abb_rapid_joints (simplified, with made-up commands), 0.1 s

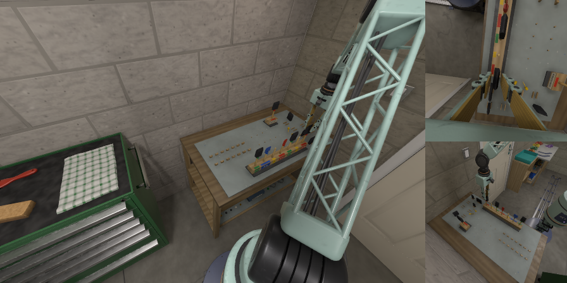R joints 61 49 86 0 45 -151, 463 -769 205, -1 0 -100, 100 1 -1, 30. Torso joints 187. Base. Camera 52 171 860, 63 -34 -70, -48 -88 0
MoveAbsJ [60.5,49.1,86.3,-0.4,44.8,-150.5], v10, fine, tool0;
g_MoveTo 29.8;
Set_torso [187.0];
Set_base [0.0,0.0,0.0];

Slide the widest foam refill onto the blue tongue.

MoveAbsJ [60.6,47.6,84.0,0.4,49.5,-150.6], v300, fine, tool0;
